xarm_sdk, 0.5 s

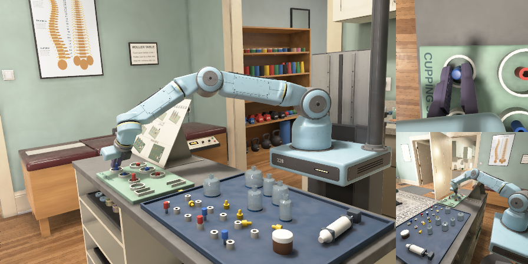R 706 -399 48, 10 -56 -82, -98 -18 0, 13. Base. Camera 1108 763 373, -55 -81 -18, -82 57 -6
arm.set_servo_cartesian([705.5, -398.8, 47.7, 180.0, -34.9, -79.7])
arm.set_gripper_position(158)
base.move(0.0, 0.0, 0.0)

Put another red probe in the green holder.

arm.set_servo_cartesian([704.7, -399.3, 48.5, 180.0, -34.9, -79.7])
arm.set_gripper_position(251)
base.move(0.1, -0.1, 0.0)
